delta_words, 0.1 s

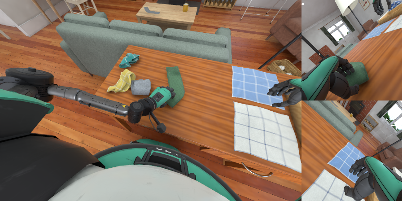R 501 381 202, 0 100 1, 26 -1 97, 40, tips 15 19 124, 21 74 125, 4 74 125, -12 75 121, -28 77 109. L 75 460 244, 33 89 31, -63 45 -63, 36, tips 15 -21 124, 21 -72 125, 4 -72 125, -12 -73 122, -28 -74 109. Base. Head 15 55. Camera 1277, -3 88 47, 100 3 0

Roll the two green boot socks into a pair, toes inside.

R right 0 close 1t500500500i500500500r500500500l500500500 L right 2 down 9 away 1 tipright 1 close 1t500500500l500500500 B500500500
